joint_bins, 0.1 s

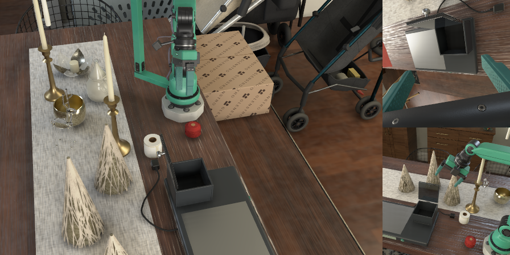R joints -31 -20 113 59 -106, 305 180 372, 41 24 -88, -59 -67 -46, 103. Camera 1337 771 1264, -66 -36 -66, -50 87 3

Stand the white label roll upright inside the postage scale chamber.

134 128 136 127 159 232
